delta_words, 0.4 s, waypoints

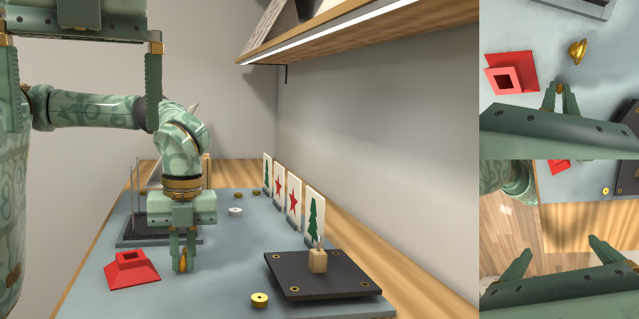R -144 30 359, -1 100 1, 94 1 33, 110. L -91 290 598, 0 100 0, 99 0 15, 13. Base. Camera 322, 0 18 98, 100 -2 0

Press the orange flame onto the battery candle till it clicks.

R right 0 L left 12 up 53 away 24 tipaway 0 close 13 B500500500
